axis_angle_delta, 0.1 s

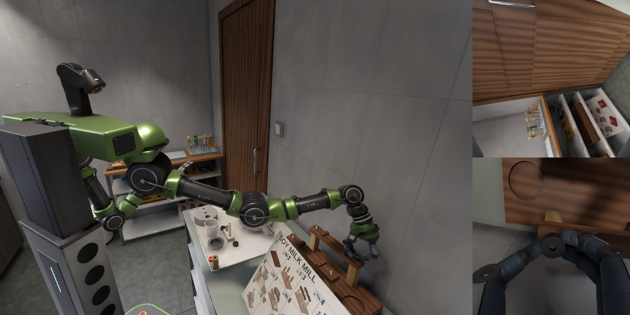R 380 -892 174, 0 0 -100, 40 92 0, 20, tips 0 -19 144, 12 19 146, -12 18 146. L 598 58 191, 90 -28 -33, -30 14 -94, 126, tips 0 103 127, 12 -102 129, -12 -102 129. Base. Camera -381 -786 805, 83 43 -36, 46 -89 -1

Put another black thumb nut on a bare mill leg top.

right position: -0.1 0.0 0.0; rotation: 0.00 0.02 -1.00 15.6; gripper: 0.4; thumb: 0.0 1.7 -0.7; index: 0.0 -1.4 -0.5; middle: 0.0 -1.3 -0.5
left position: 0.0 0.0 0.0; rotation: -0.99 0.03 -0.12 0.1; thumb: 0.0 0.0 0.0; index: 0.0 0.0 0.0; middle: 0.0 0.0 0.0
base: 0.0 0.0 0.0
